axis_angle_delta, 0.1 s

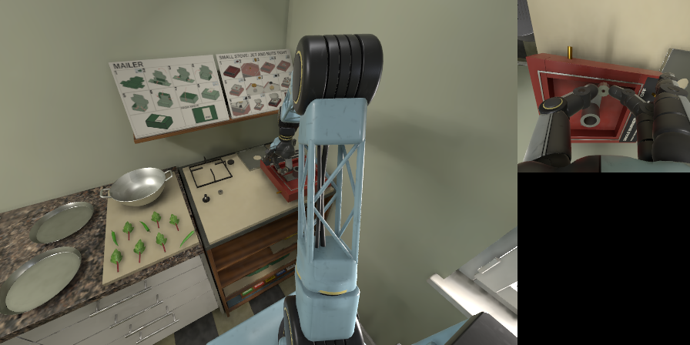R 655 -273 133, 10 0 -100, 99 11 10, 18, tips 0 -22 175, 30 102 174, 0 19 177, -30 99 175. Camera 17 164 724, 70 -35 -63, -45 -89 0

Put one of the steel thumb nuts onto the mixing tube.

position: -1.0 -2.3 -1.2; rotation: 0.04 -0.13 -0.99 4.9; gripper: 0.3; thumb: 0.0 0.6 -0.2; index: 0.0 0.7 -0.5; middle: 0.0 -0.8 -0.2; ring: 0.0 0.0 0.0
